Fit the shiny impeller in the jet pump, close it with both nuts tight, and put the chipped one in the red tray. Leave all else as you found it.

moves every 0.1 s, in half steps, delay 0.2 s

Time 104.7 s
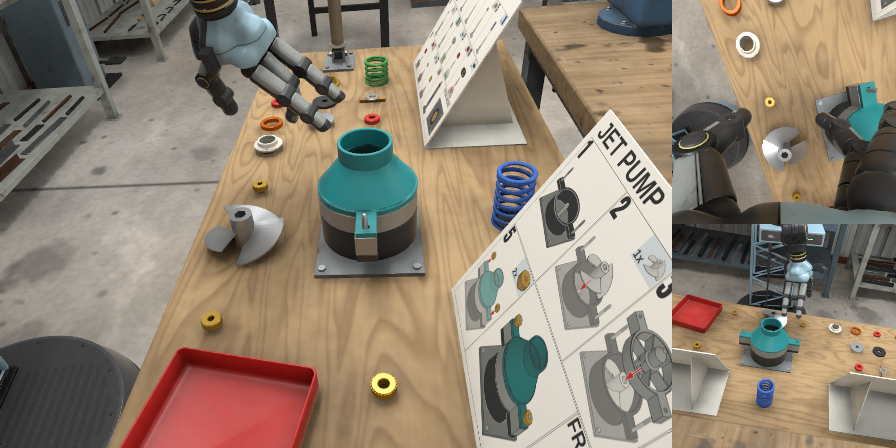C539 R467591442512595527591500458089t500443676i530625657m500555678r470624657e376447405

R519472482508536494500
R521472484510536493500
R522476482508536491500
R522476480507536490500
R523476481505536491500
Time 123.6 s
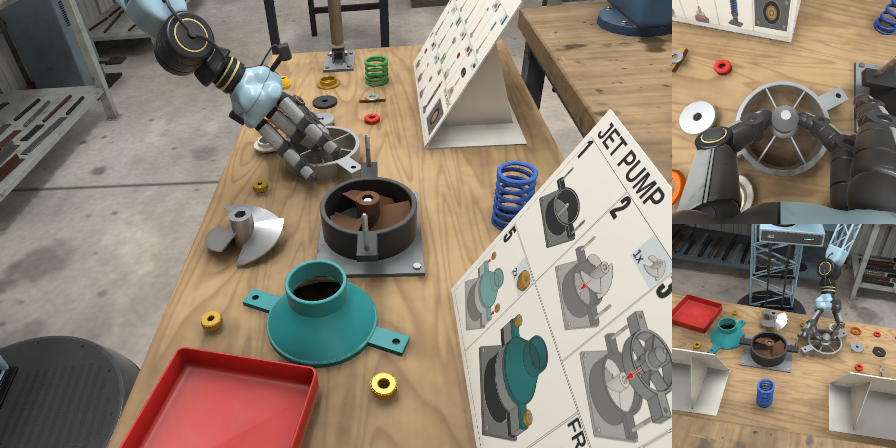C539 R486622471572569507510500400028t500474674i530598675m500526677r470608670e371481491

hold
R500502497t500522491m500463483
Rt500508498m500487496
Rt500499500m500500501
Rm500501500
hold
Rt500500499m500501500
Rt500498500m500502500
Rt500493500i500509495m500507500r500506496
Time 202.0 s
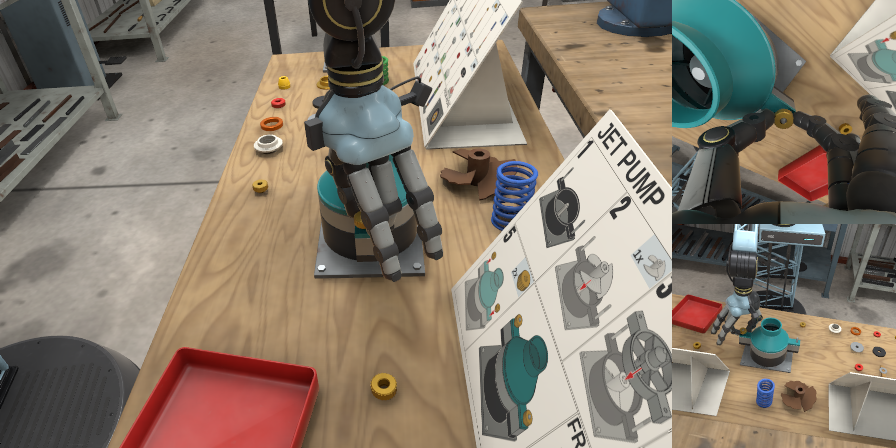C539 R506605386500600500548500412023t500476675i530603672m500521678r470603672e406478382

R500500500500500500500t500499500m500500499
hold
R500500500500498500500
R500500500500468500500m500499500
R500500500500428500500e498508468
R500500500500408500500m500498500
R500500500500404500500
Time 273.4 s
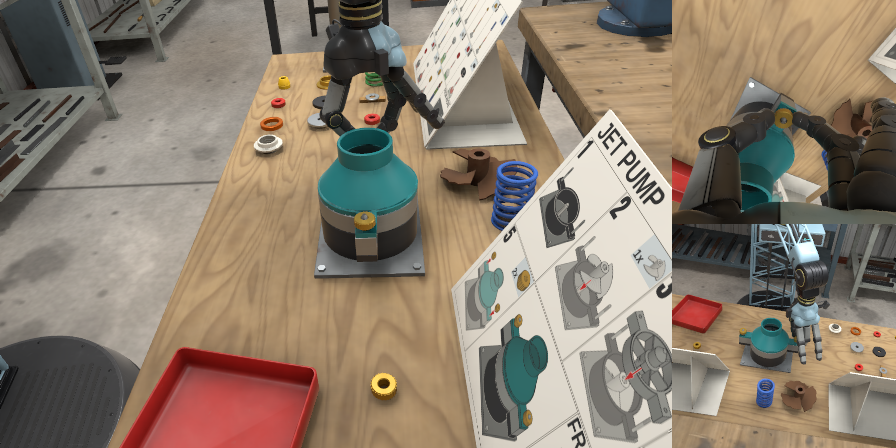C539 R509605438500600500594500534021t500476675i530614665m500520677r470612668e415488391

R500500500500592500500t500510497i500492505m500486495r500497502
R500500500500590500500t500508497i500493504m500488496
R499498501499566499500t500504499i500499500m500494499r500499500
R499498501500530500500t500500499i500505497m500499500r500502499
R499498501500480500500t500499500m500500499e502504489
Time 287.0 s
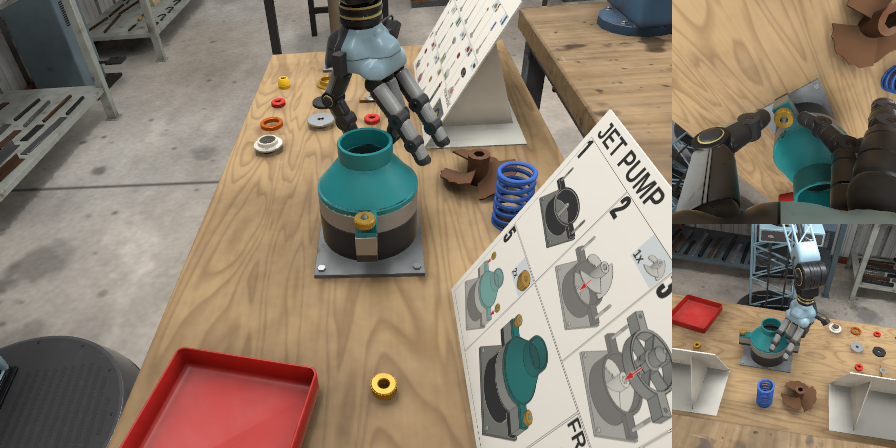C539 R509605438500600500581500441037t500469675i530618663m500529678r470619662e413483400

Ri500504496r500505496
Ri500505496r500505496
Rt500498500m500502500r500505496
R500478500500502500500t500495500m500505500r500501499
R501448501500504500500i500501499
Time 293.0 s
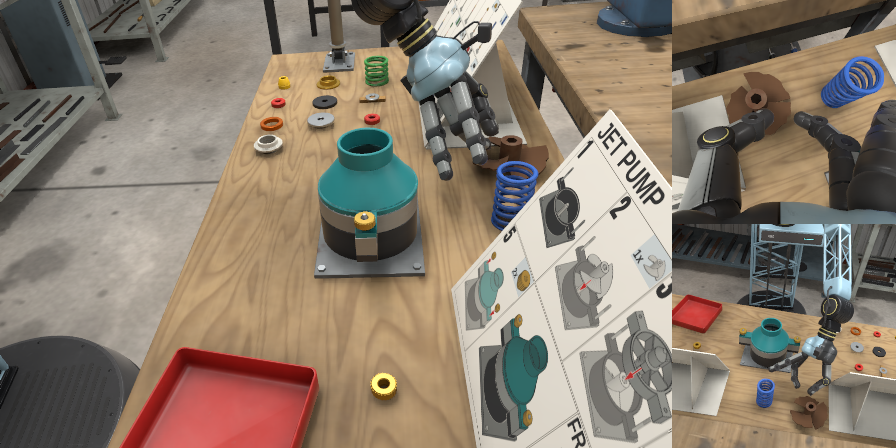C539 R557612446556579474459500409026t500474676i530622659m500524678r470624658e417505452

hold
R501476499501484499500t500498500m500502500
R501456499500470497500t500495500m500505500
R503442497500464494500t500491500m500509500
R504448501500462494500t500491500m500509500
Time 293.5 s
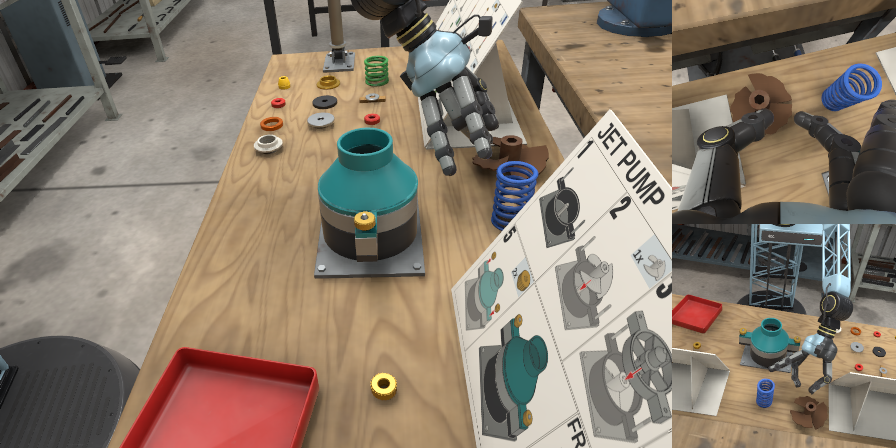C539 R558609446558578479465500406028t500473676i530622659m500525678r470625657e416502450

R509450503500462497500t500493500
R510448501501462496500
R516448504501462496500
R520458508501462496500
R527478512504462496500
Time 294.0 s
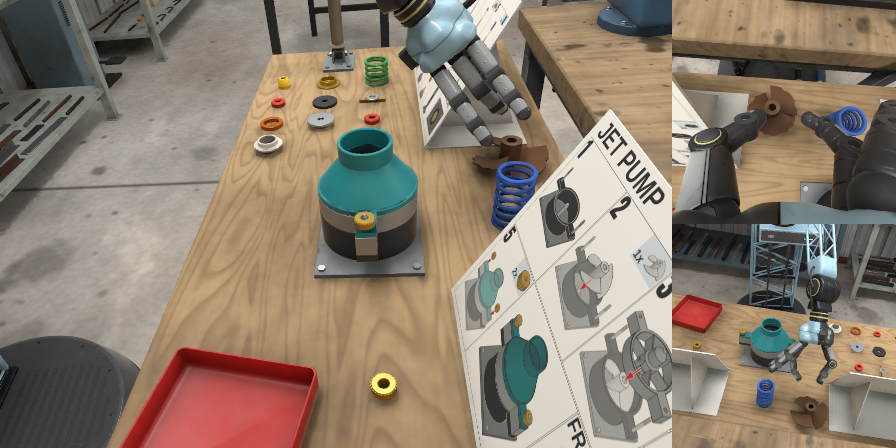C539 R560595447566575499499499400047t500464676i530622659m500534678r470625657e414488433

R532504513504462496500
R529528508504462496500
R519544504505462494500
R511550500505462494500
R508550500505462494500
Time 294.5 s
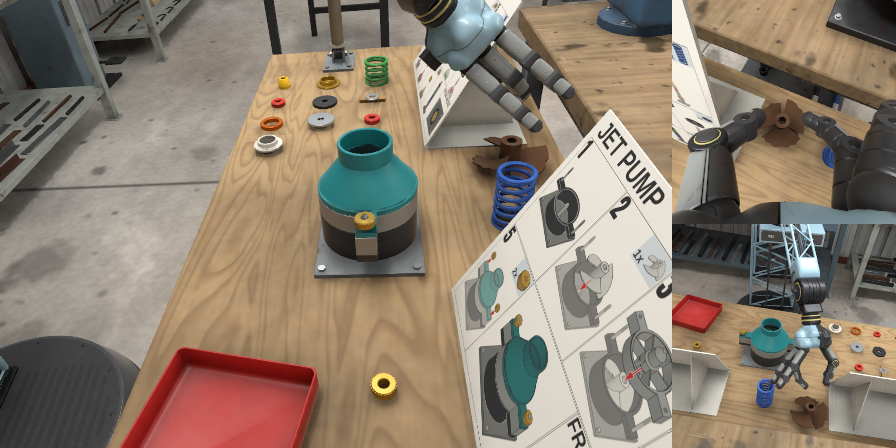C539 R566595451565573521532499405048t500463676i530622659m500534678r470625657e420494407

R506552500507468496500
R504550496506476497500e517594423
R501534496504486498500e510564452
R501516496504494498500
hold
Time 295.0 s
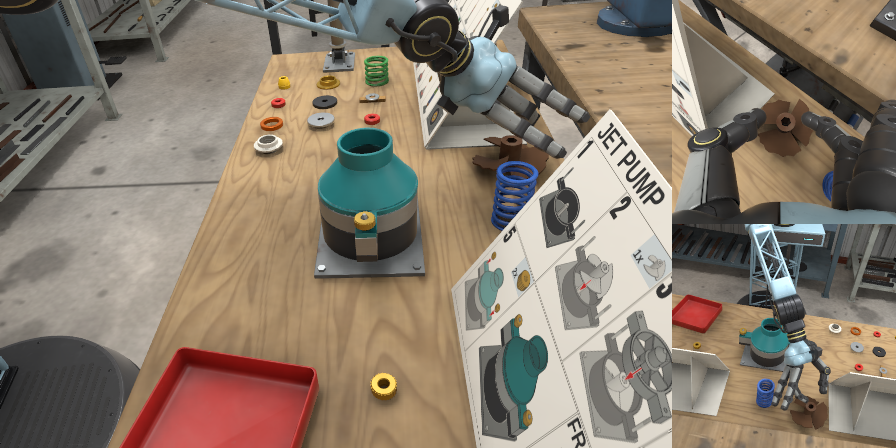C539 R568608451559570540557499418048t500463676i530622659m500534678r470625657e427516383

R500502500500498500500
hold
R499502501500500500500
hold
hold
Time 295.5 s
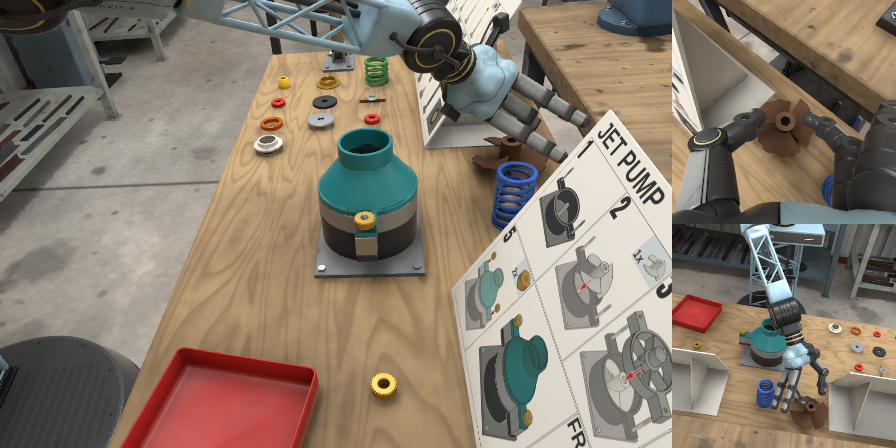C539 R568609451558570542559500419048t500463676i530622659m500534678r470625657e427521380

R507532501
R514562502
R511568502
R506544500
R500520500
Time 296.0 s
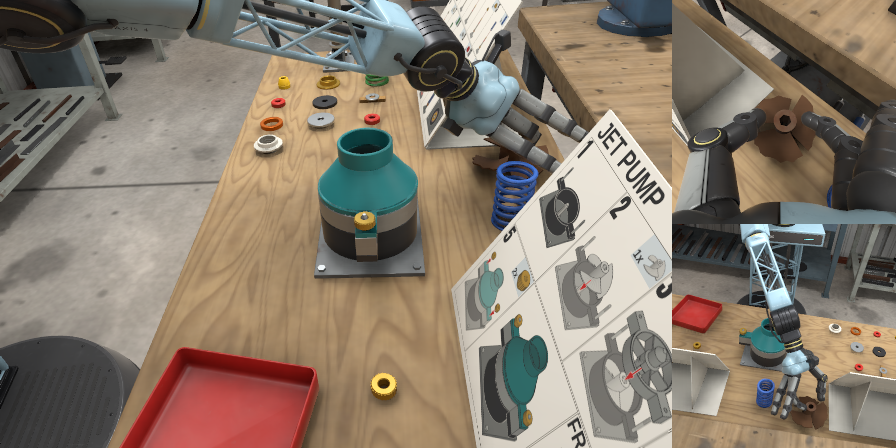C539 R570618451558570542558500419048t500463676i530622659m500534678r470625657e429526381

hold
hold
Rt500502500i500502498m500499500
Rt500506500m500495500
Rm500492500
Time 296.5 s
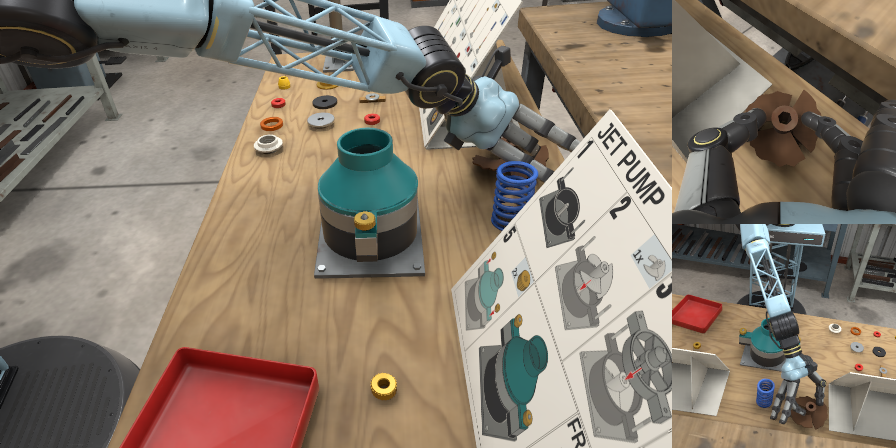C539 R570621451558570542558500419048t500463676i530622659m500534678r470625657e430530382

Rt500506500i500503497m500495500
Rt500505500m500495500
Rt500501500m500499500
Rt500508498i500502498m500488497r500497502
Rt500516494i500499501m500475491r500493506
Rt500522491i500495504m500466485r500493506
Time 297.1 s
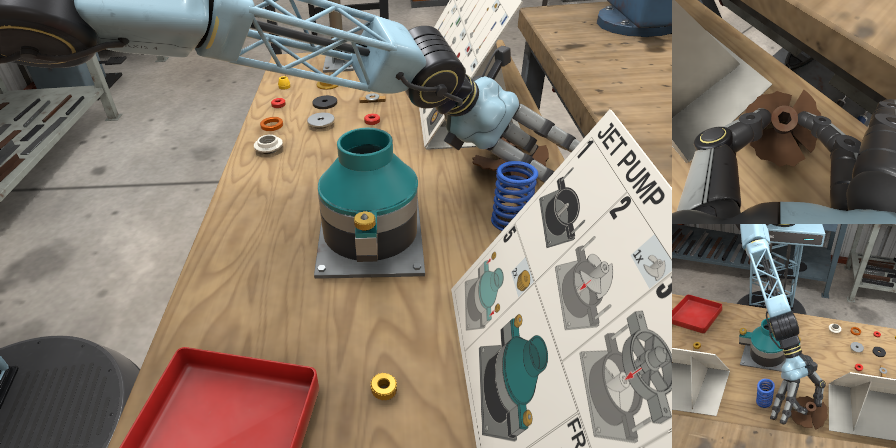C539 R570622451558570542558500419034t500471676i530621660m500528678r470625657e430530382

R500494500t500520492i500493506m500470487r500492506
R499488499t500519493i500492506m500471488r500492506
R499476499t500518494i500493505m500472489r500492506
R500464500i500495503m500473490r500492505
R500456500i500498501r500492505
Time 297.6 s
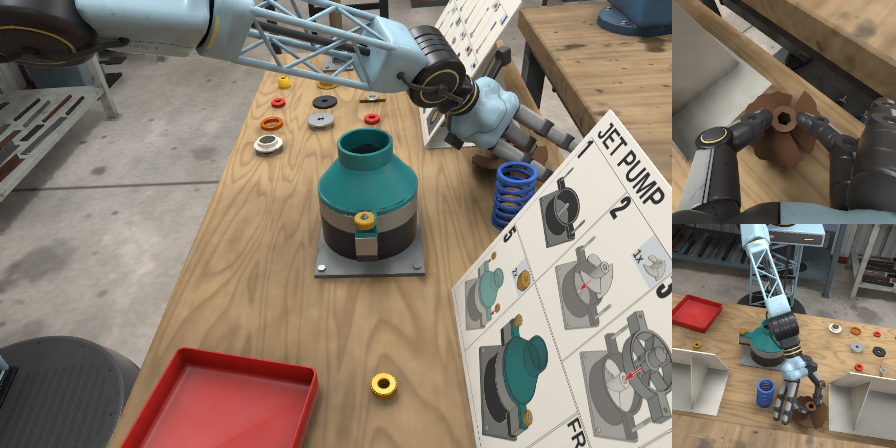C539 R570621451558570542558500419028t500473675i530614666m500524677r470615665e430530382

R497454500t500517494m500474490r500492505
R497466497m500475490r500492505
R499484499t500516495m500476491r500492504
Rm500477492
Rt500515495
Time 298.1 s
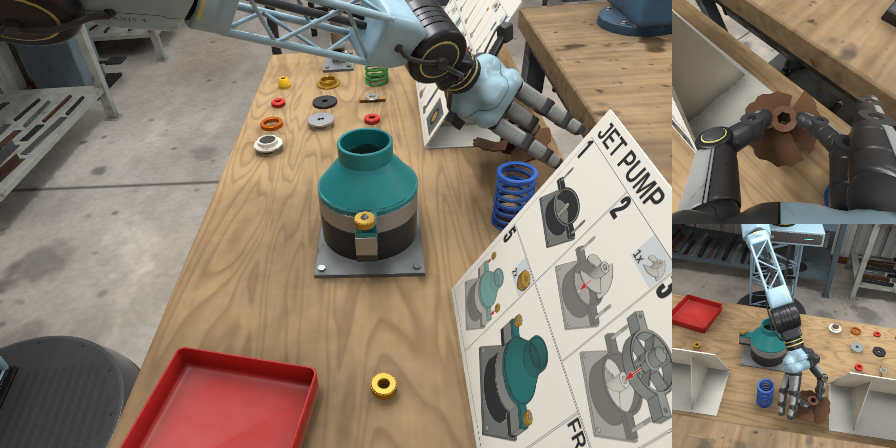C539 R570612451558570542558500419028t500473675i530603673m500524677r470603672e428524382

R497488497m500478492r500496501
R491460492500502500500t500514495m500479492
R487428485500506500500t500513496m500480493r500498501
R479402475500508500500e470420483
R472398468500506500500m500481493
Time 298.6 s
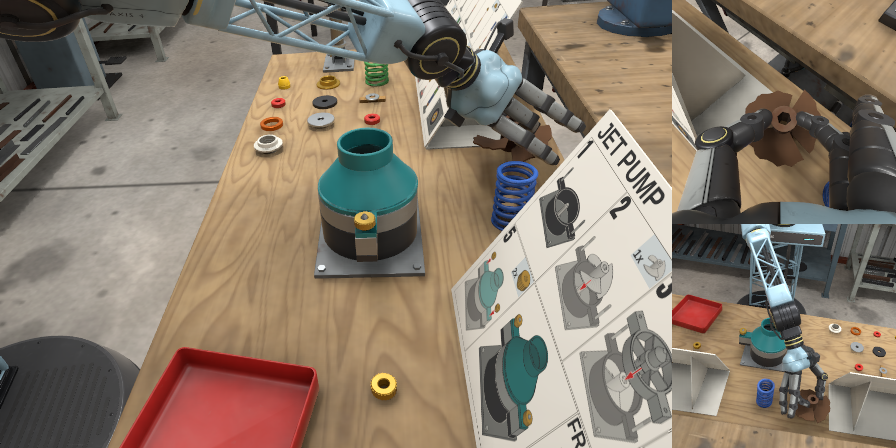C539 R570610451558570542558500418028t500473675i530603673m500525677r470595676e428521382

R465402459500506500500
R459404456500508500500t500512496m500482494
R453410450500508500500
R450416445500506503500
R446424438500506503500
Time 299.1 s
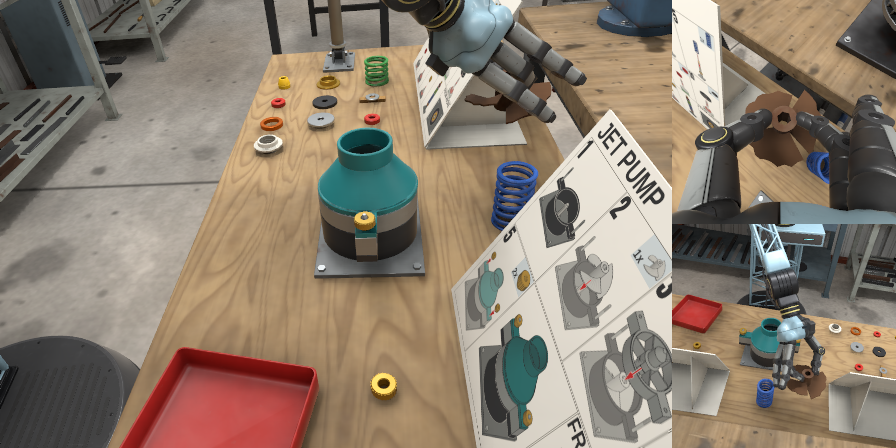C539 R562585442562569537552500414029t500473676i530603673m500525678r470595676e417498376

R443430435500506500500
R438438431500508500500
R437446427500508503500e431442457
R434452424500506503500
R431460421500506500500
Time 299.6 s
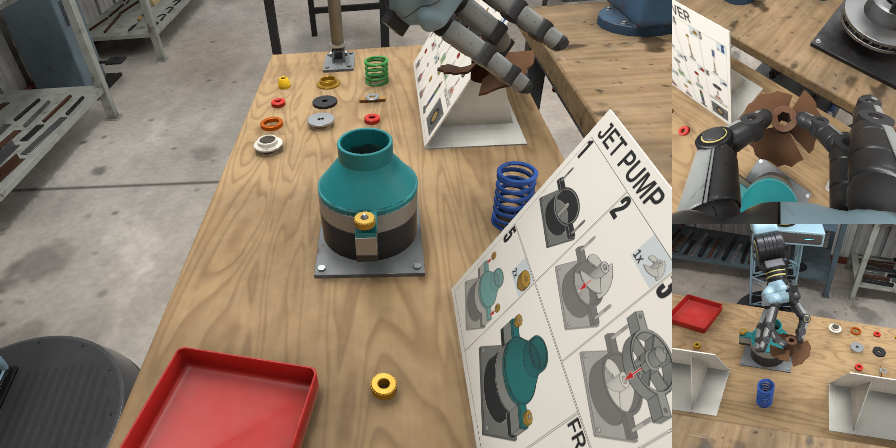C539 R548566425564569533545500411029t500473676i530603673m500525678r470595676e400477368

R430466420500506500500
R428472422501506501500
R430478420501506501500
R430484417500508500500
R428490419500508500500
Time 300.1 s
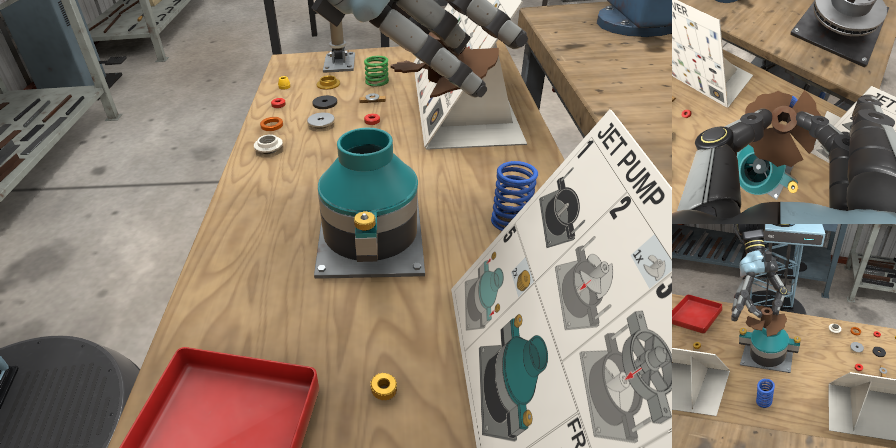C539 R529556405566569528539500408029t500473676i530603673m500525678r470595676e380464357

R428496419500506503500
R428502416500506503500
R428504416500506500500e428494454
R428510419500508500500e431498454
R428516419501508501500e434500457
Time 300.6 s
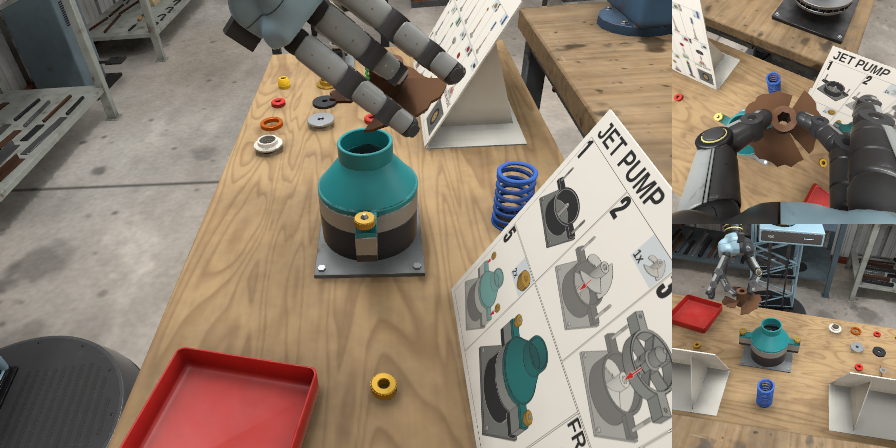C539 R511555382568570523533500405029t500473676i530603673m500525678r470595676e361457348

R431522421501506501500
R430528420500506500500
R431534421500508500500
R433536426500508500500
R436542428501506501500
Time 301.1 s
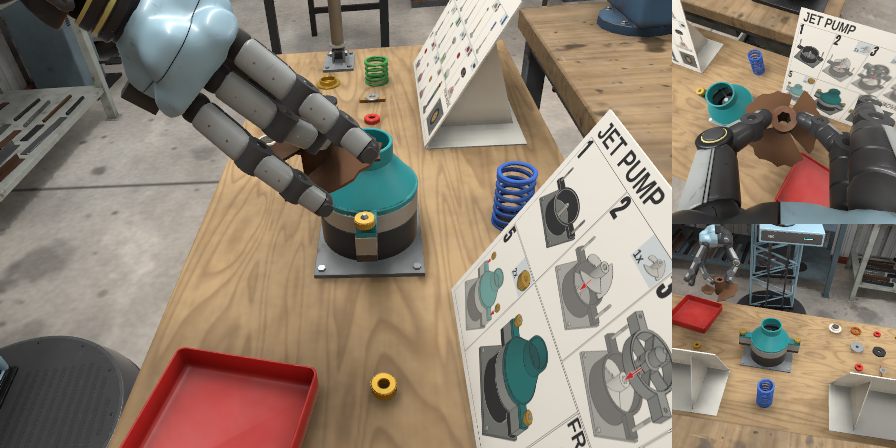C539 R492560360570569519526500403029t500473676i530603673m500525678r470595676e343456337

R436548428501506501500
R438556431500508500500
R441562437500508500500
R446568441500508500500
R450576442499508501500
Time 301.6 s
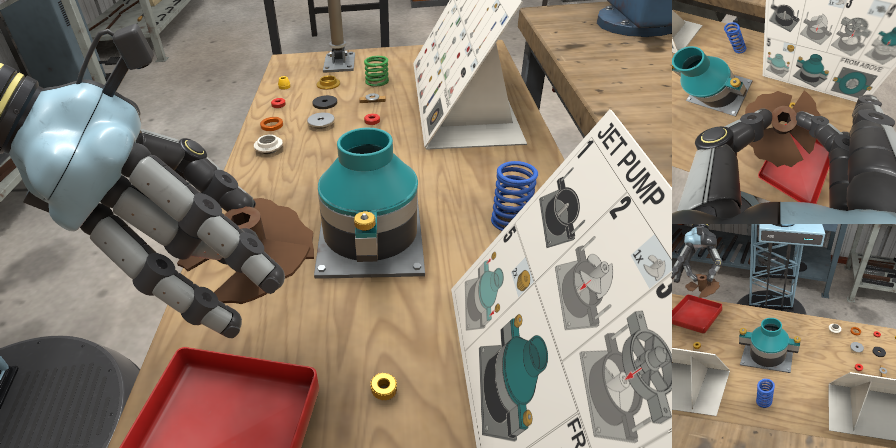C539 R475573341571569514519500402029t500473676i530603673m500525678r470595676e329461327

R455582452499508501500
R461586460500508500500
R469586468500506500500
R481576479499506501500
R490544493
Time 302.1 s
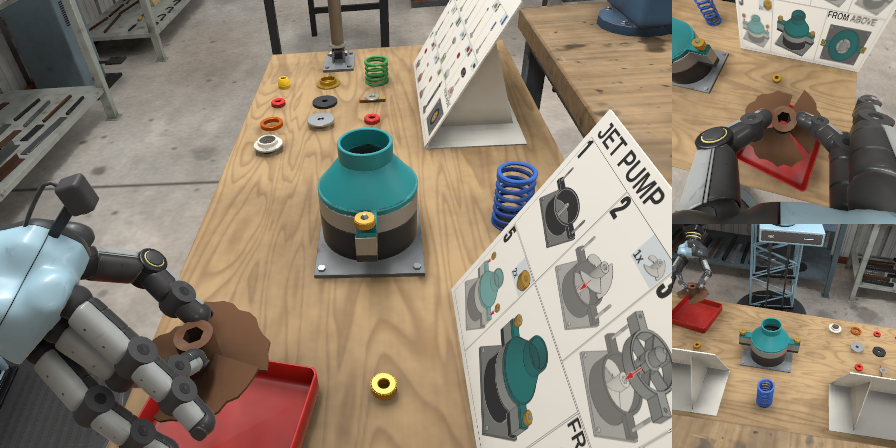C539 R463594326572569509512500401029t500473676i530603674m500525678r470595676e326470317

R496514499
R496498499
hold
hold
hold
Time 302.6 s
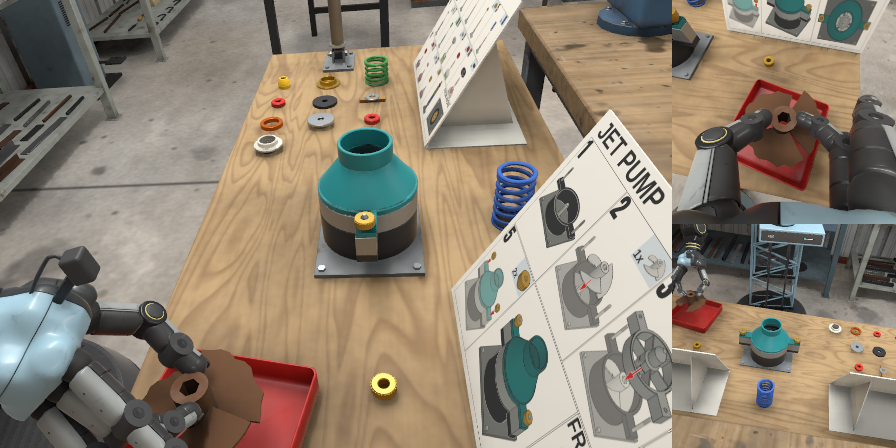C539 R460606323572570507510500400029t500473676i530603674m500525678r470595676e330475314

R500524500
R499550499
R499562499
R499556499e523538478
R497540500500500500500e519528485
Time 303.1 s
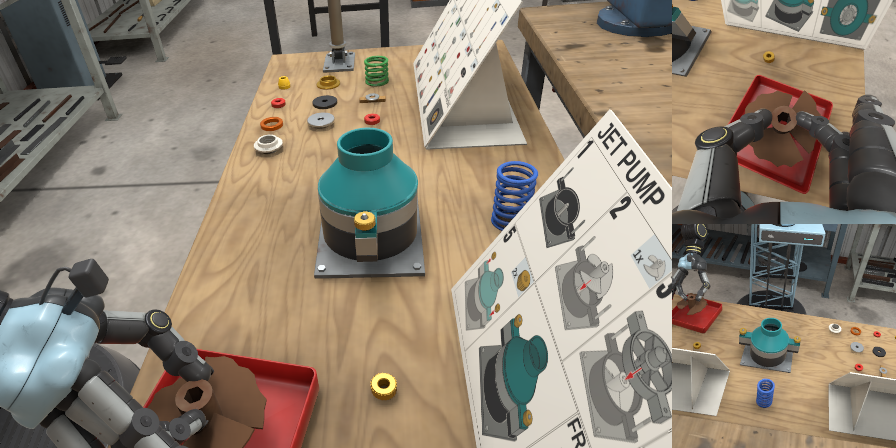C539 R460611323571570507510500401029t500473676i530603674m500525678r470595676e332478312

R497524500e513516493
R497508500e507506498
Re501500501
Re503500503
hold
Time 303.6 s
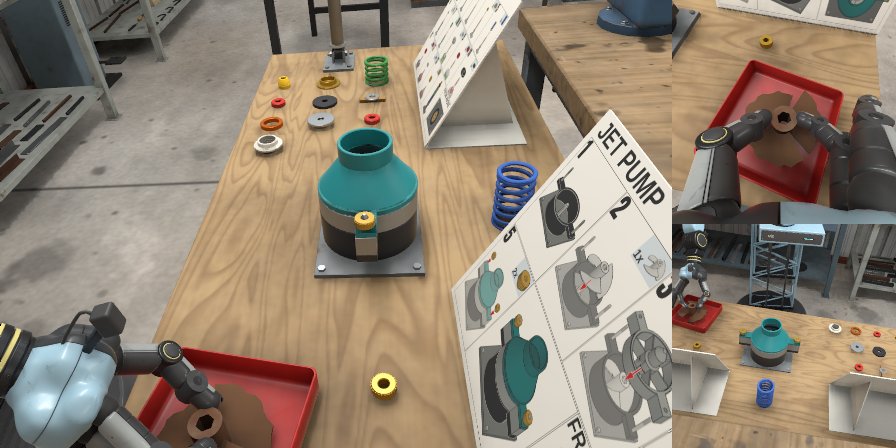C539 R460621323572570507510500401029t500473676i530603674m500525678r470595676e336484308

hold
R499502501t500509498i500504497m500486496
Rt500503499i500502499m500495499
Rt500499500i500501500m500501500
hold
Rt500499500
Rt500499500i500499500m500500499
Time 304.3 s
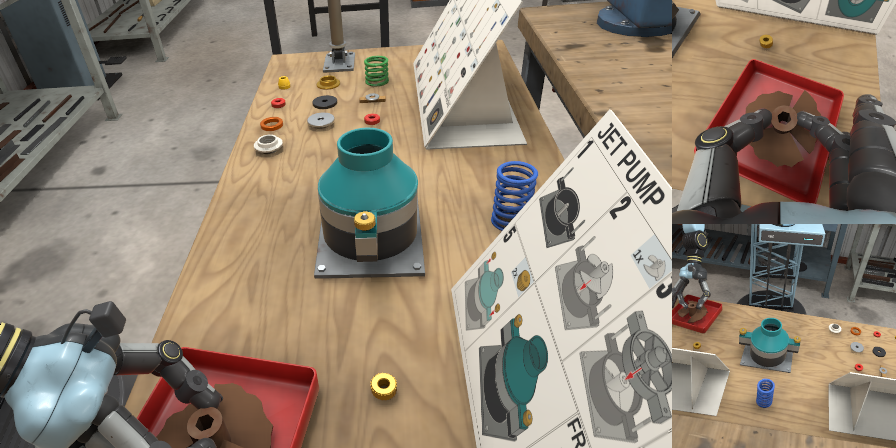C539 R460621323571570507510500401031t500472676i530603674m500526678r470595676e337484308

Rt500496500i500504498m500502500r500505497
Rt500491500i500510493m500507500r500514493
Rt500489500i500515490m500509500r500520489
Rt500490500i500512491m500506500r500519488
Rt500492500i500512491m500502500r500515489
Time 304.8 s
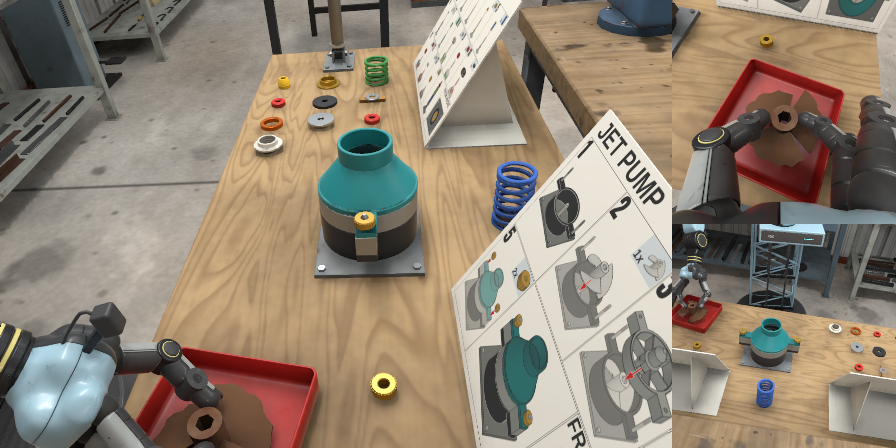C539 R460621323571570507510500401040t500467676i530608670m500531678r470603672e336484308

Ri500506495r500511492
Ri500509492r500507494
Rt500499500i500505496
Rt500501500i500504496r500501499
Rr500505496
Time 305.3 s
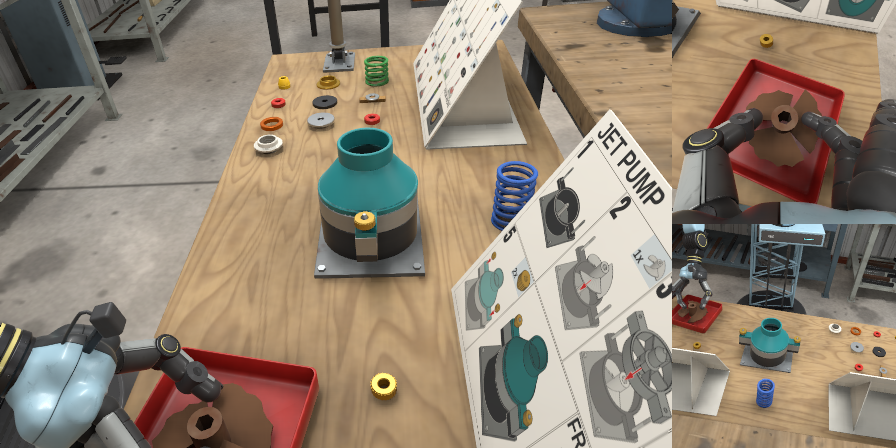C539 R460621323571570507510500401053t500459675i530621660m500535678r470623659e337484308

Rt500503500r500505496
R500496500t500503501r500503497
R500472500t500503501
R500442500t500499500m500504500r500501499
R496416499t500496500m500506500r500503497
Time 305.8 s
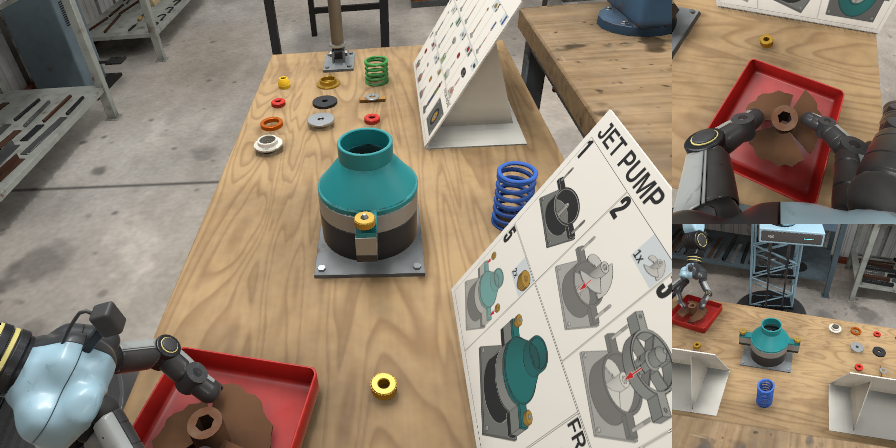C539 R460621323571570507510500401050t500461676i530624657m500535678r470623658e336484308

R489402498
R480396498
R476396499501498499500
R479408499
R483428498
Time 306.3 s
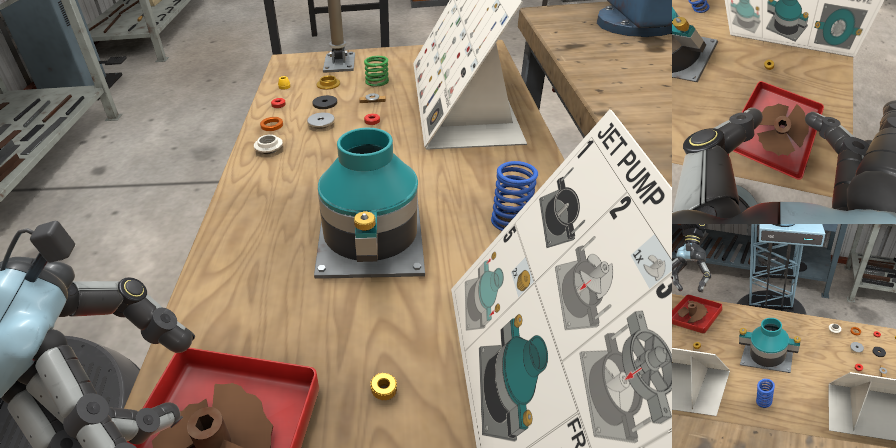C539 R457596323571570507510500400059t500458676i530625657m500540678r470622659e324471316

R491460497
hold
R501500499
hold
hold
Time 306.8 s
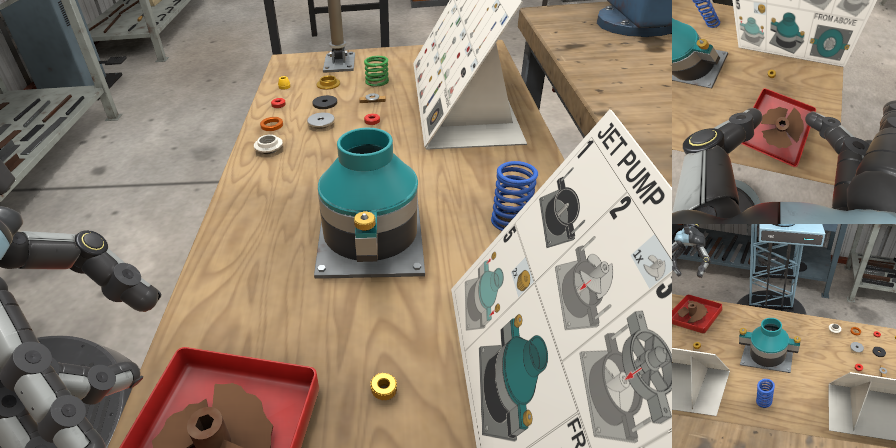C539 R454584322571570507510500401059t500458676i530625657m500540678r470622659e312465321

hold
hold
hold
hold
hold
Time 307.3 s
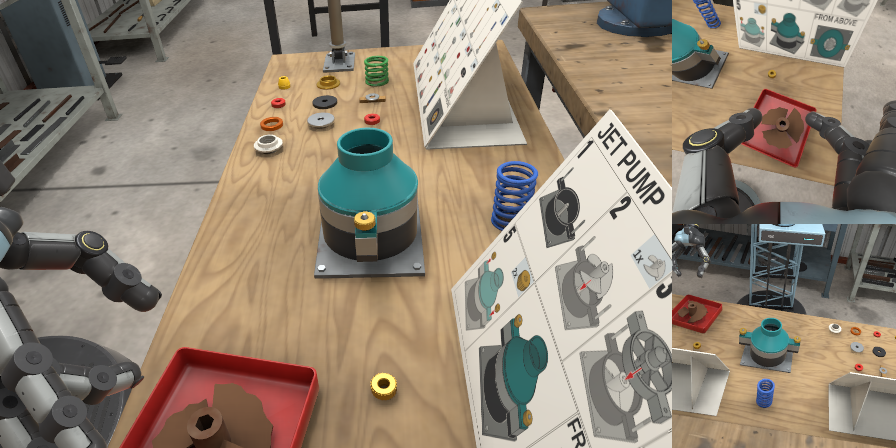C539 R454584322572569508511500401059t500458676i530625657m500540678r470622659e312465320

hold
hold
hold
hold
hold
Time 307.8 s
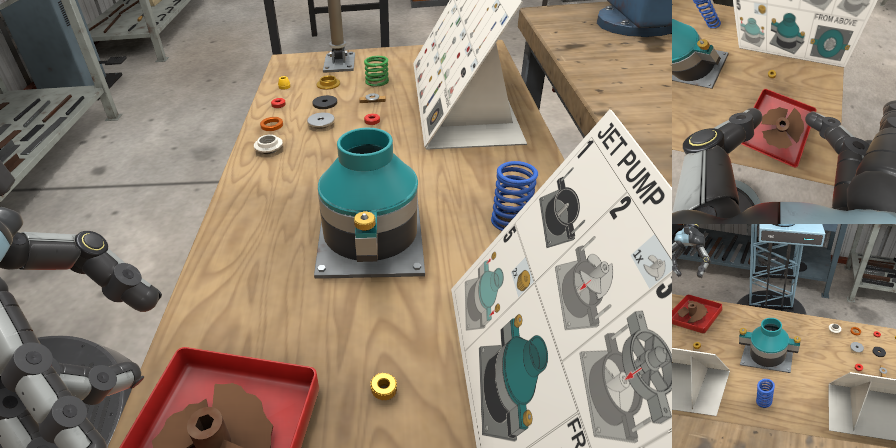C539 R454584322572569508511500401059t500458676i530625657m500540678r470622659e312465320

done
